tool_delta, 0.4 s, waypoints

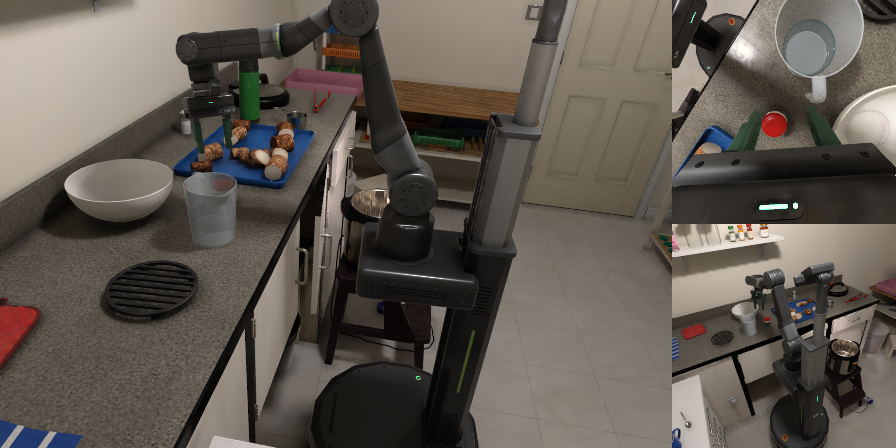R -268 468 1155, 13 97 -20, -84 0 -54, 60. Base. Camera 1640, 3 50 86, 100 -6 0

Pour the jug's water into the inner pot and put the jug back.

R511558490500501498500 B500500500
